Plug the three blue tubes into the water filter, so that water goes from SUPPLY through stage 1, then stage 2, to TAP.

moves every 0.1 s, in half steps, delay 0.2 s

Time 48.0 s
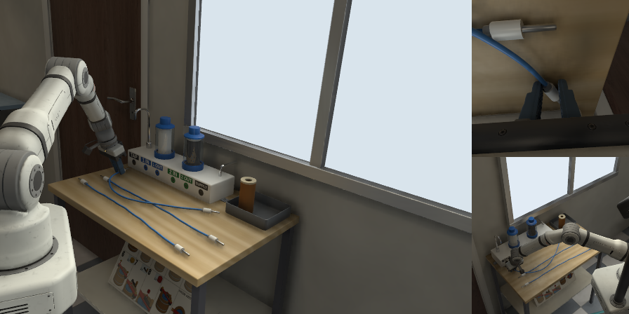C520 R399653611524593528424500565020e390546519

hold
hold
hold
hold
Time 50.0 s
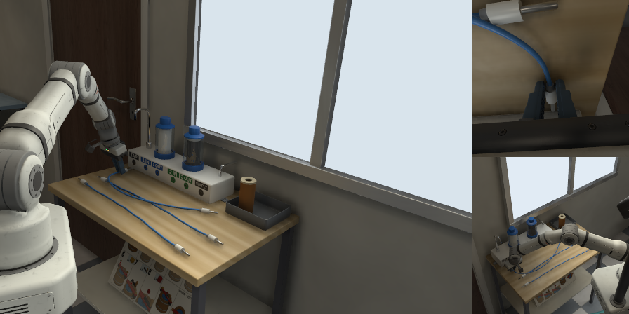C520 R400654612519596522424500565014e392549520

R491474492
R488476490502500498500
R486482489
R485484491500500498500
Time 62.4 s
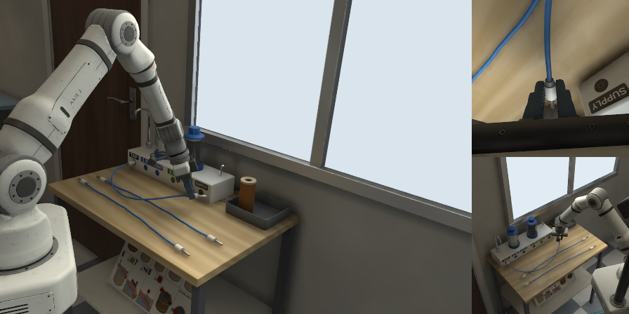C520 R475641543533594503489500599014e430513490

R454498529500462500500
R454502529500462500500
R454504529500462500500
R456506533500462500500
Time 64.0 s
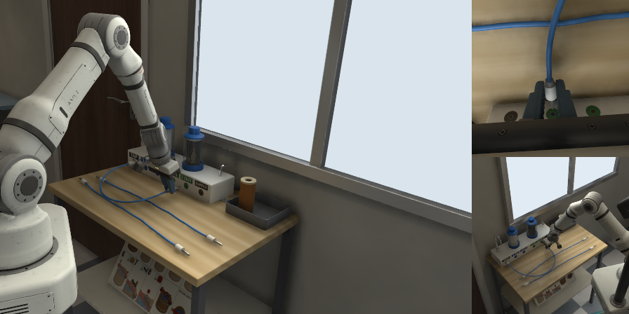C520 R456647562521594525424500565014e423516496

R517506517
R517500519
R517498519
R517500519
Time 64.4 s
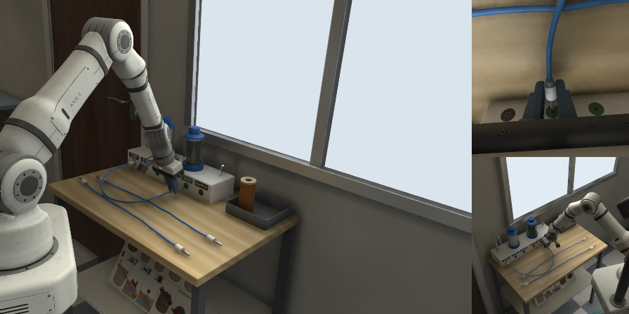C520 R459648566521594525424500565014e425519498

R515500517
R512498512
R507498507
hold
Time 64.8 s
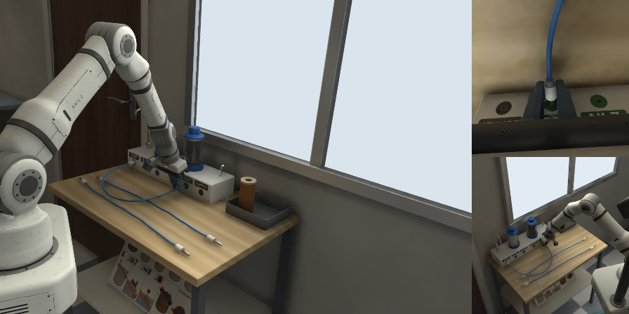C520 R462648569521595525424500565014e427521499

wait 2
R507498509
R512498514
R512498514502500498500
R512498514
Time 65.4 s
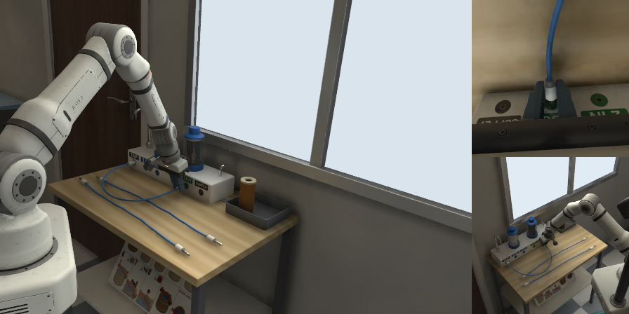C520 R463648570521595524424500565014e427522500

R513498517505500497500
R513498517
R515498519
R517498521
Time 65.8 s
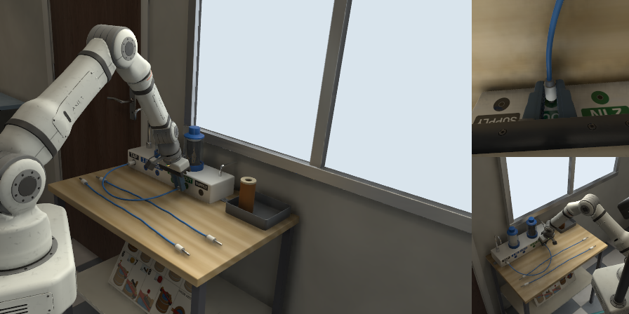C520 R463648571521595524424500565014e427523500

R517498521
R519498522
R519498522
R519498522
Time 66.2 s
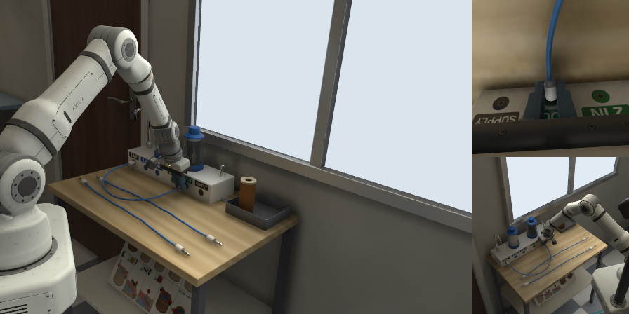C520 R464648571521595524424500565014e427523500

R519498522
R519498522
R517498521
hold
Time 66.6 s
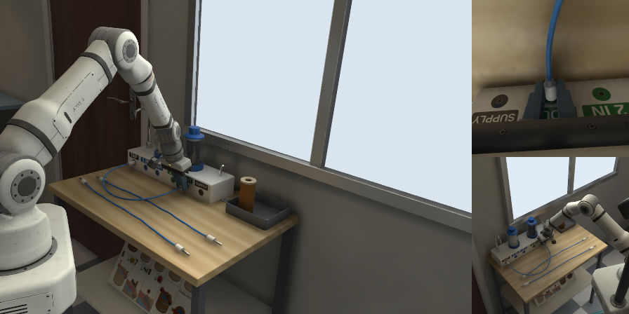C520 R464648572520595524424500565014e428524501

hold
R510498514
R505498507
R500498502
R496498497
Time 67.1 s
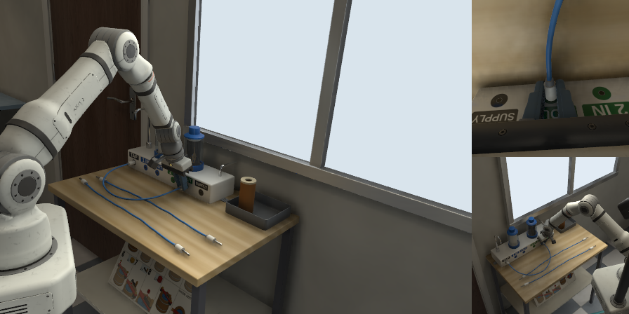C520 R465648572521595524424500565014e428524501

R496498497502500498500
hold
hold
R496498497500500500518
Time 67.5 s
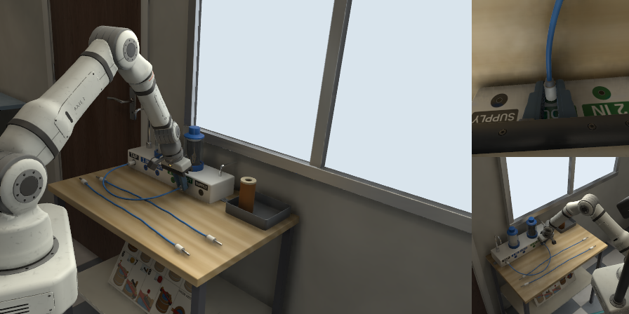C520 R465648572522594525424500565014e428523500

R498498500
hold
hold
hold
hold
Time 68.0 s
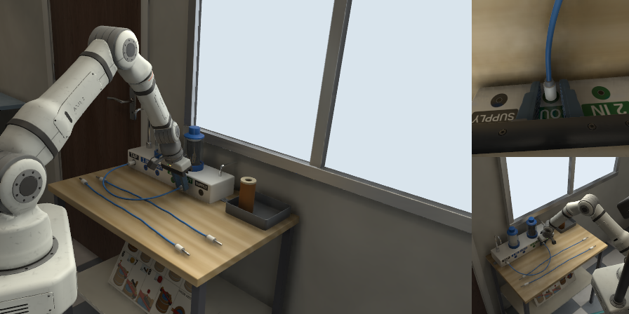C520 R464648572522594525424500565030e427523500

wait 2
R489480494500496500496
R477462492500490500500
R467462494500480500500
R462476497500470500500
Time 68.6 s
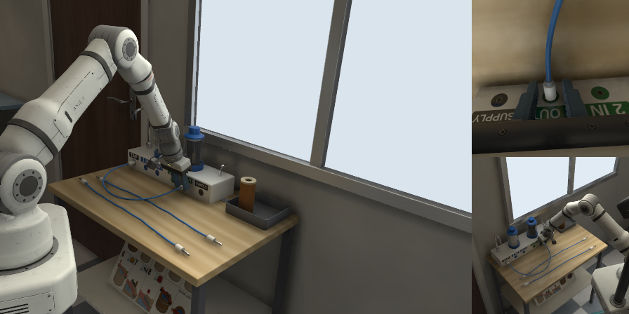C520 R464646572521594525423500564032e427522499

R459484501500464500500
R457486503500462500500
R455488504498462500500
R454490506498462500500
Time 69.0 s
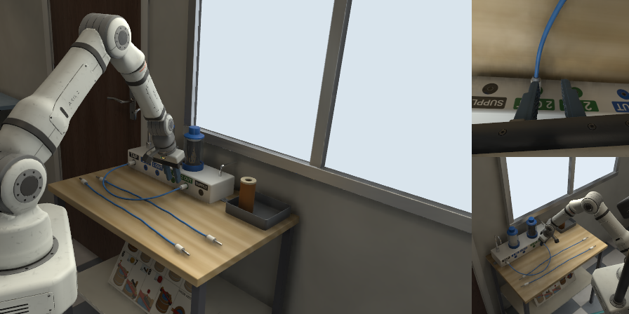C520 R455640571515594530410500544028e423515495

R453494504498462500500
R453496504500462500500
R455494504500462502500
R455494504498464502500
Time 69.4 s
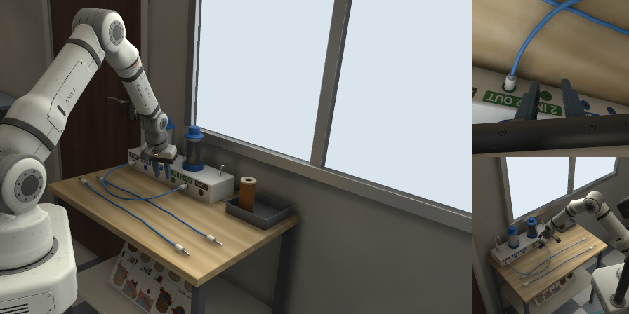C520 R444638572506594532401501516028e420513494

R454494506498462500500
R452496506500462500500
R455496504500462500500
R455496502500462500500
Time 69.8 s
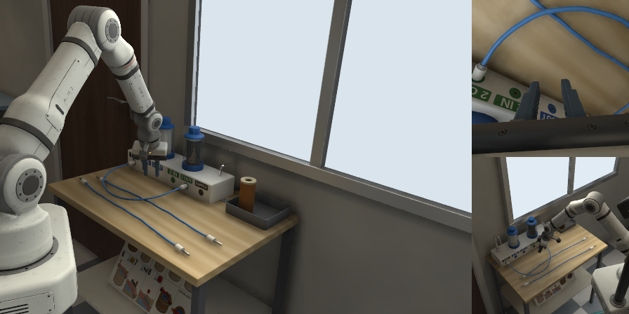C520 R434637573496595532401500488028e417513495

R455496504500464500500
R453498504498464500500
R455500504498462500500
R455500502500462500500
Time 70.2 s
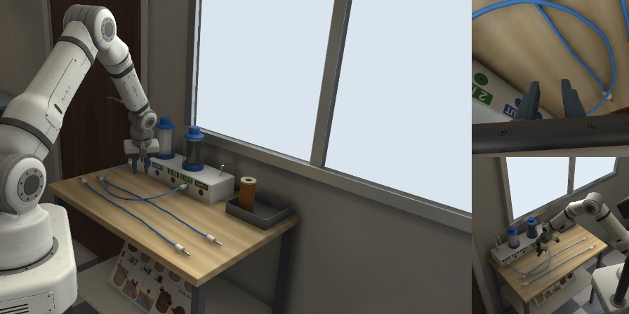C520 R424636574488595530408500461028e414513495

R455502502500462500500
R455506502498464500500
R459512503498466500500
R465518504500468500500
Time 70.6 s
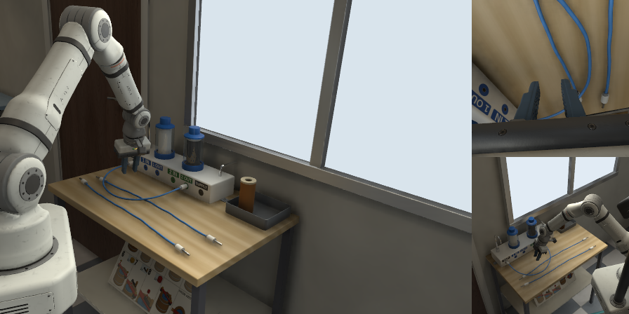C520 R415636574481595525421500439028e412513497

R477522504500474500500
R487522502500482500500
R494516499500490500500
hold
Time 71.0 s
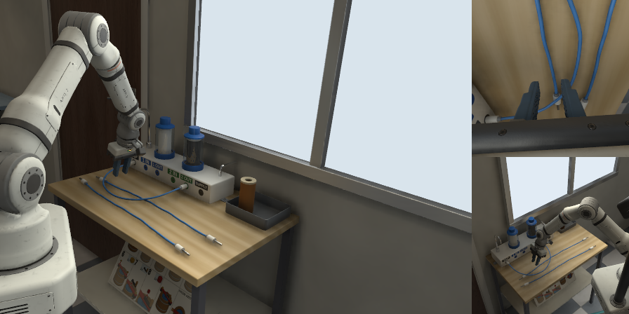C520 R408640575476595519439500421028e410518501

hold
hold
R497520506500498500497
R492540511
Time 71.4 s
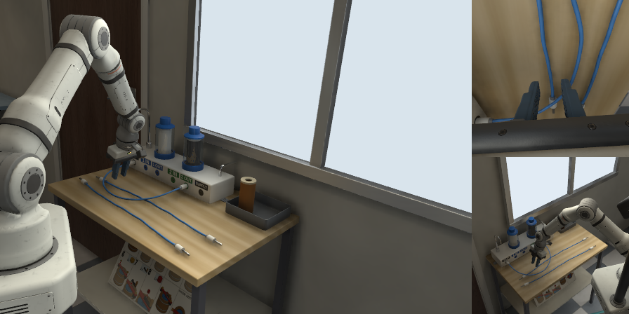C520 R407642575475595518441500419028e410518502

R488546510500498500500
R488540508500496500500
R493530505
R495522505
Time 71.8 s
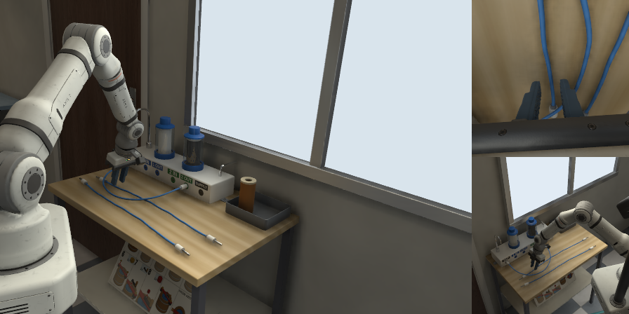C520 R405651577475595517443500418025e410525507

R496512501
R498504500
hold
R500500500500500500497
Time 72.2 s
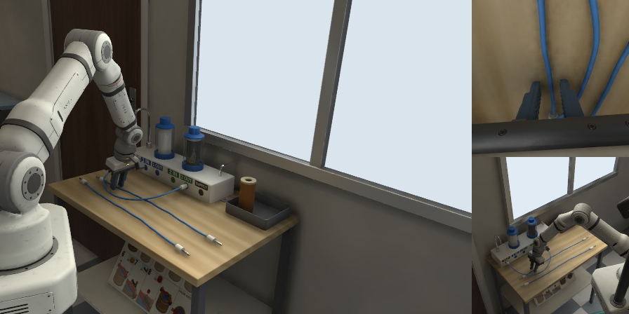C520 R404654577475595517443500418025e409527508

hold
hold
R500500500500500500497
hold
R500500500500500500497
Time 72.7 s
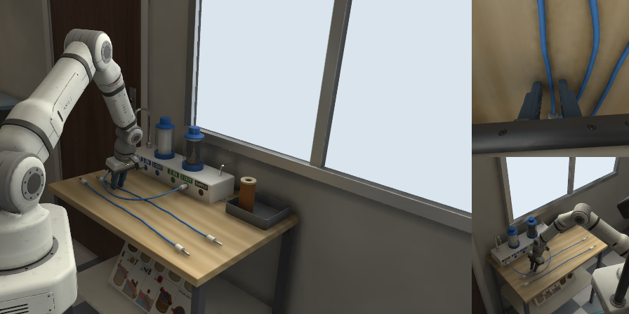C520 R404654577475595517443500418022e409527508

hold
R500500500500500500497
hold
R500500500500500500497
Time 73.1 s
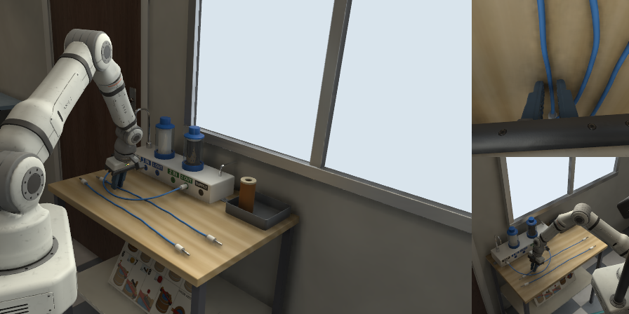C520 R404654577475595517443500418013e409527508

hold
R500500500500500500497
hold
R500500500502500500497
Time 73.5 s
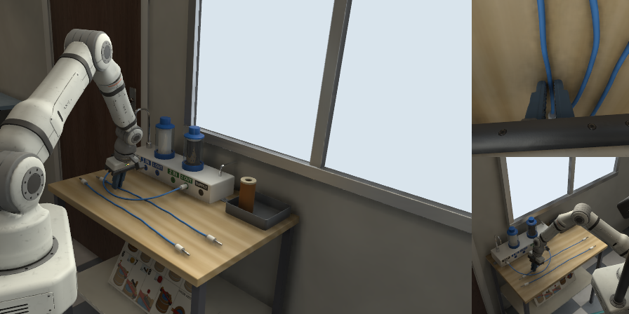C520 R404654577475595517443500418010e409527508

hold
hold
R500500500498500500508
hold
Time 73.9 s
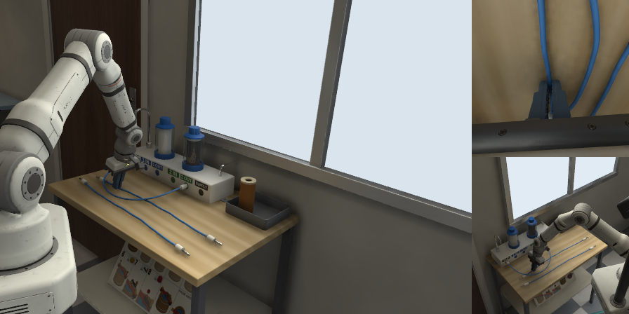C520 R404654577474595518443501418005e410527508

hold
hold
hold
R514500500
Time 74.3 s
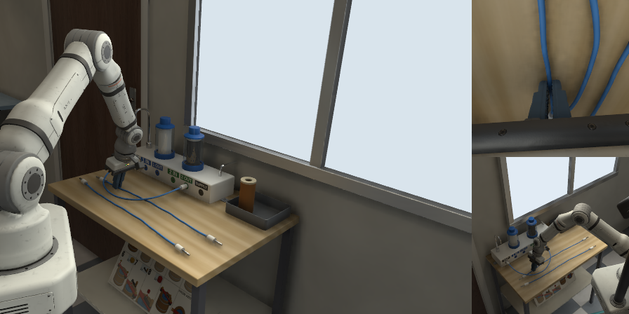C520 R404654577475595517443500418005e409527508

R530498501500504500500
R542498503502506500500
R548498504502506500500
R550498503500508500500
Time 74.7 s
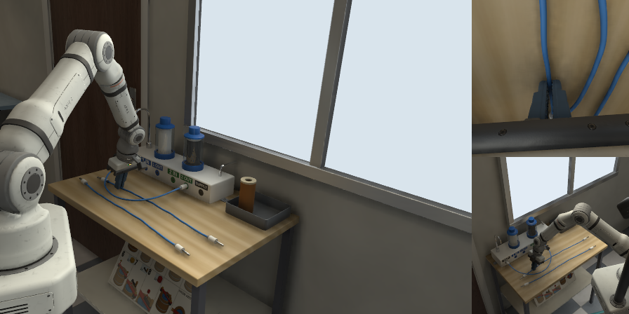C520 R409654578475595518442500419005e413527508

R548500502500508500500
R540500501500506500500
R530500501
R516500501
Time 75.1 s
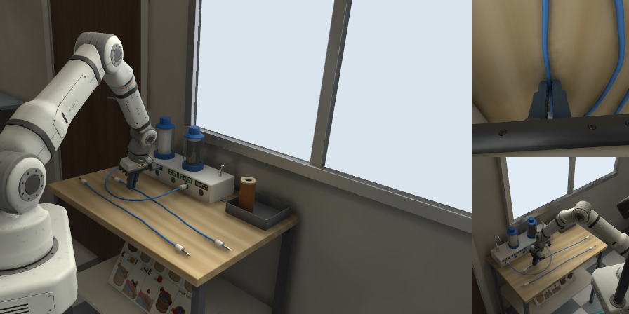C520 R418653579475595520438500422005e417528507

hold
hold
hold
hold
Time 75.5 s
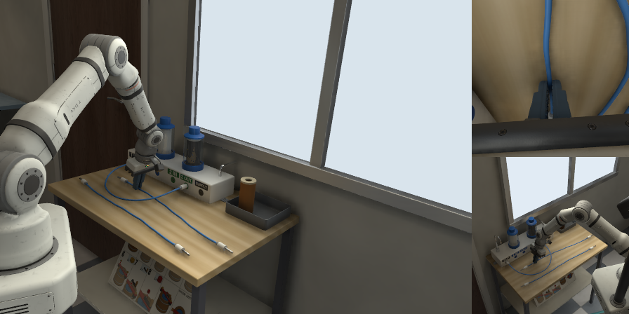C520 R422654579476595520437500422005e419529507

R500498500500502500527
hold
hold
hold
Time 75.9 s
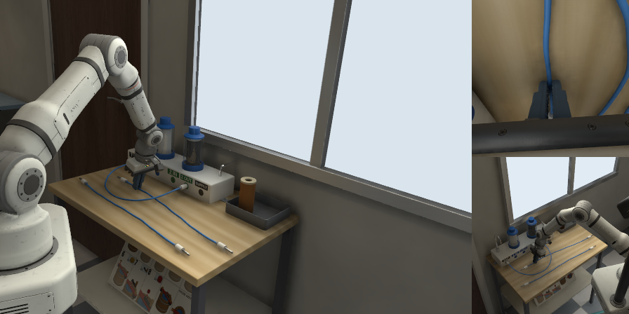C520 R422653579476595520436500423005e419529507

hold
hold
hold
hold
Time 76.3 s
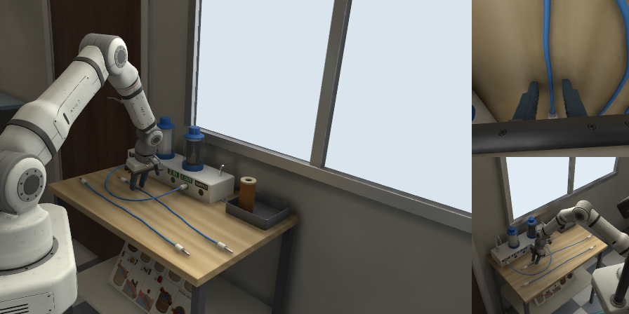C520 R422653579476595520436500423032e419529507

R498488502
R495466503
R485450514502502500500
R465450528502506502500
R453462538502508502500
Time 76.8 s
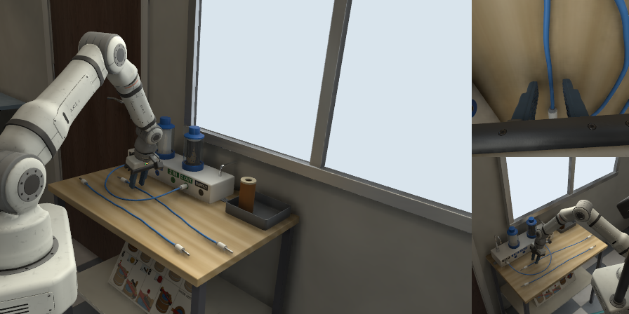C520 R421649580476595520436500423032e418525505

R455478539502506502500
R469490529502504502500
R483498513502502502500
R495500503
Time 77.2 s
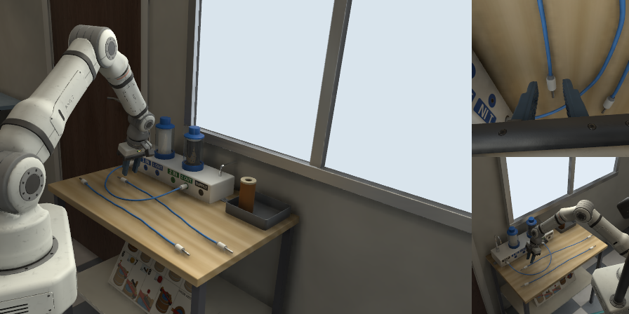C520 R413642586476594522433500426032e413524506

hold
hold
R497520504
R492538509500496500500
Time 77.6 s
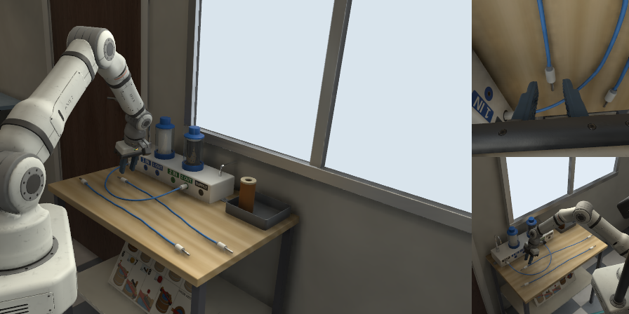C520 R411642588475594523432500426032e412525506

R490544510
R490538508
R491528507
R493520505
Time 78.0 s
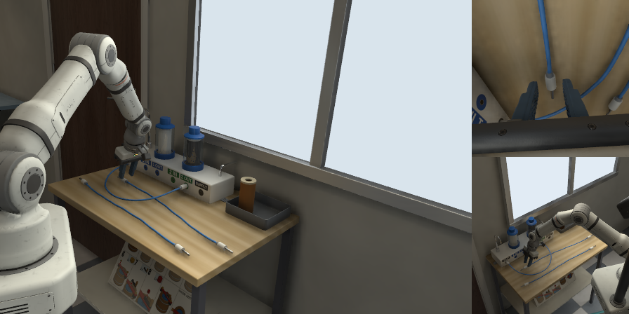C520 R409649590475594523434500425032e412531510

R497510504
hold
hold
R500500498500498500468
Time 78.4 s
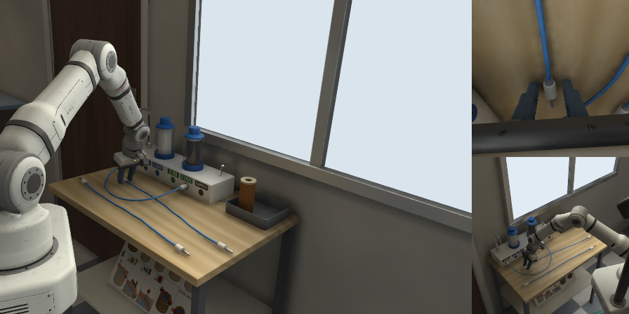C520 R408653591475594523434500425032e411533512

hold
hold
hold
hold
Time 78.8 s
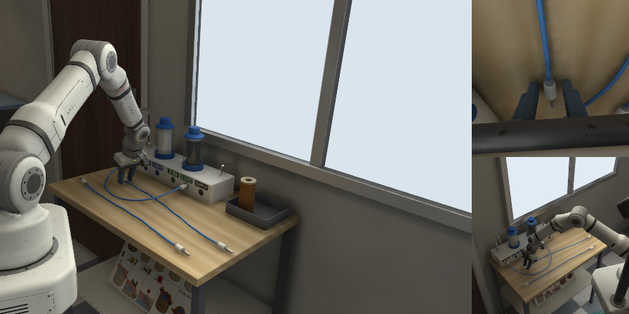C520 R408653591474594523434500425023e411533512

hold
hold
hold
R500484500500506500500
R502470500500514500500
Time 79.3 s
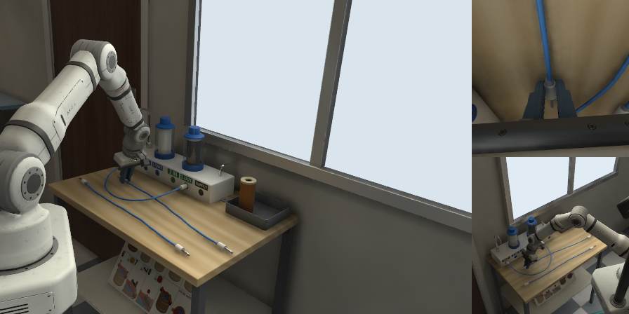C520 R408653591474594523434500425014e411533512

R502468500500524500500
R504476501500532500500
R504478501500536500500
R506478499500538500500
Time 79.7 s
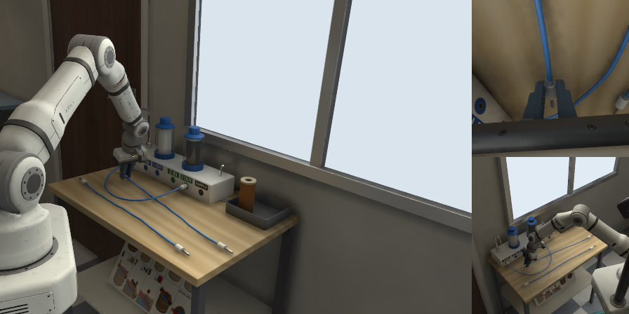C520 R409648591478594526425500434014e410528509

R507478497502538500500
R507480495500538500500
R509482493500538500500
R514484492500538500500
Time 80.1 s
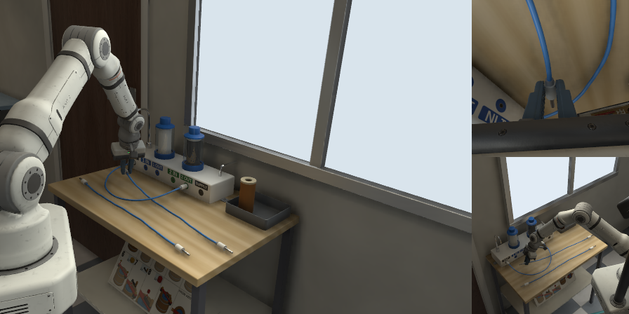C520 R410643590486594532409500459014e408523505

R516488489500538500500
R517492487500538500500
R519496485500538500500
R519502485500538500500
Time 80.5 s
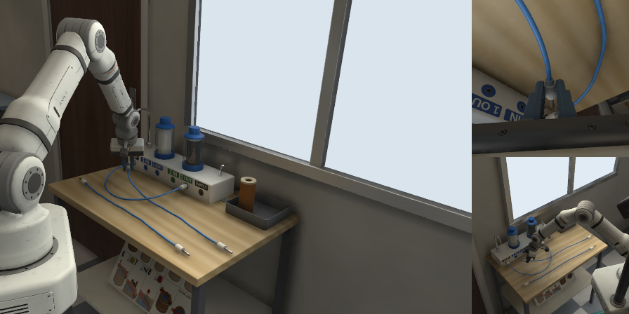C520 R413640589494594534402500483014e407520503

R520506487500540500500
R520508491500540500500
R519510495500538500500
R520512499500538500500
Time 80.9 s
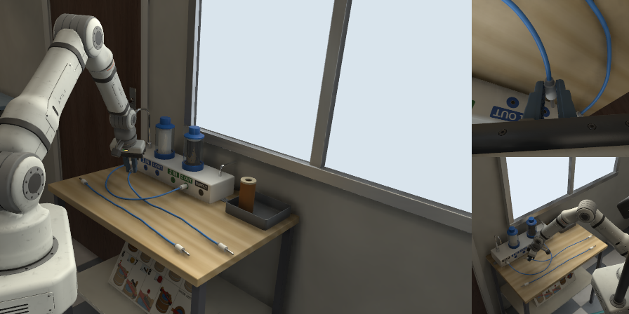C520 R418641585506594534401501516014e406518502

R520514503500540500500
R515516505502540500500
R513514506502536500500
R513512506500534500500
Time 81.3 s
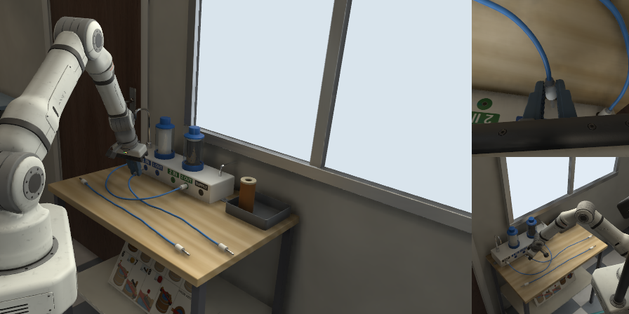C520 R421643586514594531408501540014e405520504

R511512506500528502500
R509510506500520500500
R506506503500510500500
hold
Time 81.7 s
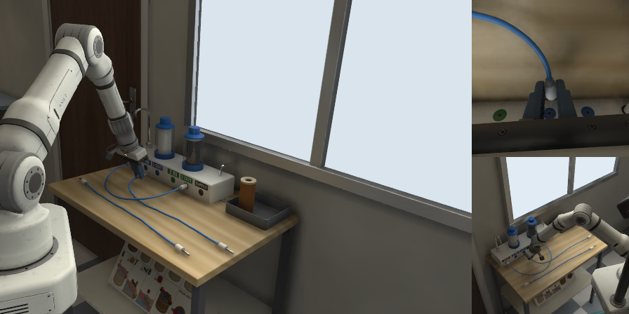C520 R424647587522594527422500562014e405525508

hold
hold
hold
R509500508
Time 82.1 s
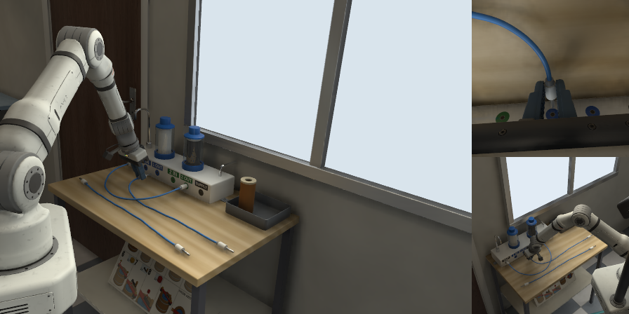C520 R425647587523594526424500564014e405525508

R518500515
R519500518
R517500519
R517500519
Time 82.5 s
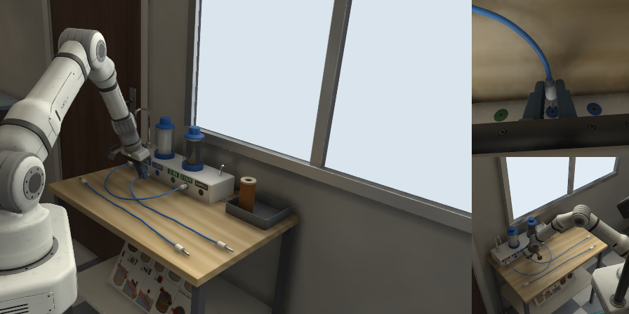C520 R428647590522594526424500564014e406527509

R517500519
R515498517
R512498514
hold
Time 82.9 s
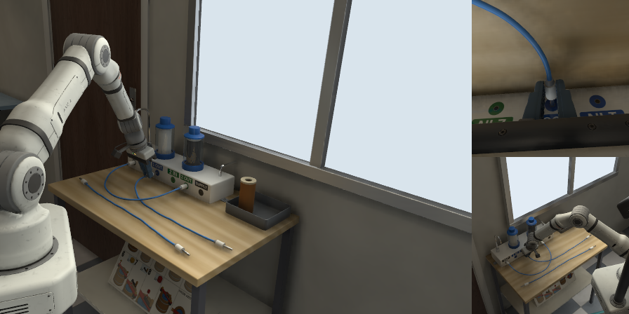C520 R431647594522594526423500564014e408530510

hold
hold
hold
R507496509
R512494514
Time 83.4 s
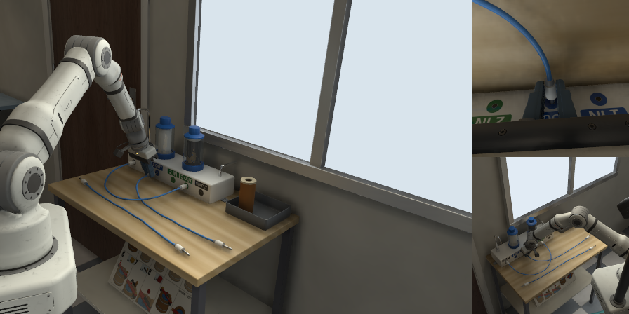C520 R432647595522594526424501564014e408531511

R513494517
R514494515
R513494517
R515496519
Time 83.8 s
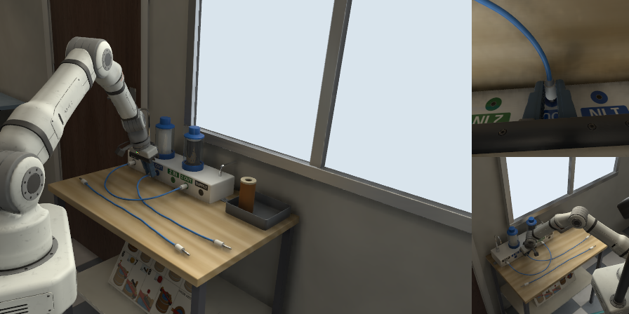C520 R432647596521595524423501564014e409532511

R517496519507502495500
R517496521
R517494521
R517494519
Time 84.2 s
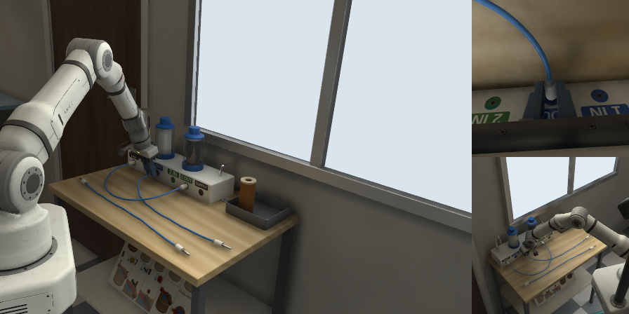C520 R433647597522595524424501565014e409533512

R519494520
R519494522
R519494522
R517494519
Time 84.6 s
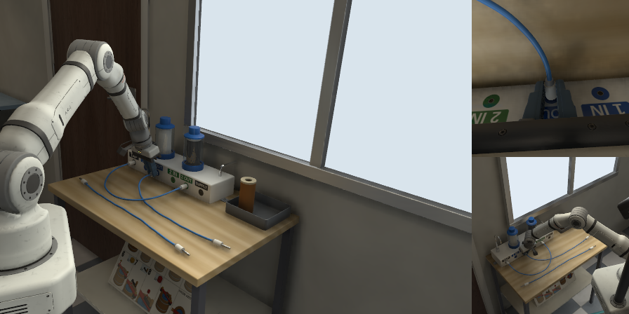C520 R434647598522595524424501565014e410534512

R517494519
R521494522
R522494524
R522494526
